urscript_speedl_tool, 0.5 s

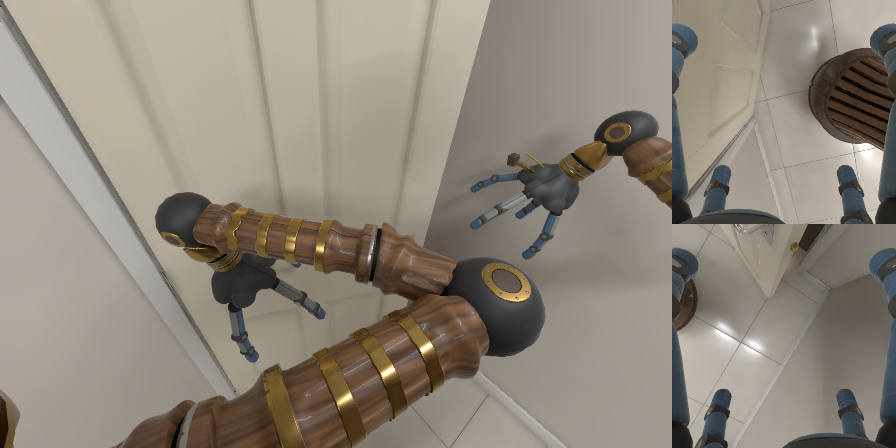R 447 422 567, -35 90 26, 86 20 47, 195, tips 0 -110 179, 109 0 179, 0 109 179, -109 0 179. L -136 498 350, 30 94 14, 90 -24 -36, 195, tips 0 110 179, 110 0 179, 0 -110 179, -110 0 179. Camera 1624, 0 61 79, 100 0 0

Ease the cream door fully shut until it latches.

speedl(in_tool([-0.013, -0.072, 0.011, -0.11, 0.03, -0.20]), a=5) # right
rq_move(0) # right
set_thumb([0.000, 0.000, 0.000]) # right
set_index([0.000, 0.000, 0.000]) # right
set_middle([0.000, 0.000, 0.000]) # right
set_ring([0.000, 0.000, 0.000]) # right
speedl(in_tool([0.000, 0.000, 0.001, 0.00, 0.00, 0.00]), a=5) # left
rq_move(0) # left
set_thumb([0.000, 0.000, 0.000]) # left
set_index([0.000, 0.000, 0.000]) # left
set_middle([0.000, 0.000, 0.000]) # left
set_ring([0.000, 0.000, 0.000]) # left
